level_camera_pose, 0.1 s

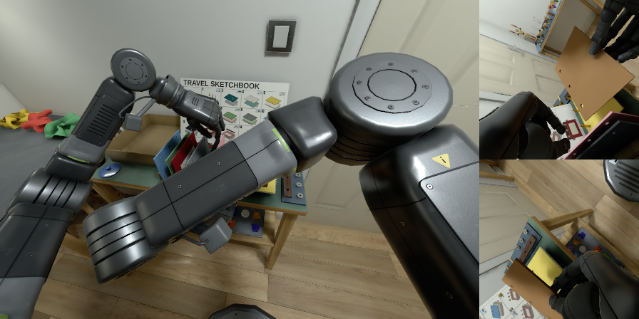R -22 296 237, 32 7 95, 31 93 -17, 0, tips 15 40 124, 22 54 125, 4 53 124, -12 50 122, -28 51 109. L -80 263 385, 10 91 40, -98 2 19, 0, tips 15 -36 124, 16 -58 126, 7 -44 74, -10 -40 65, -21 -39 60. Base. Head 4 33. Camera 1258, -1 68 73, 100 1 0
R494574309532507595531593483000t500500500i500500500m500500500r500500500l500500500 L480566346510591540402502519000t500500500i500500500m500500500r500500500l500500500 B500500500 E500500

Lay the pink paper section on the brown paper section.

R501585311527517595520595477000t500519492i499488495m501497498r500498499 L481573347508591541402500518000i499500500l499500499
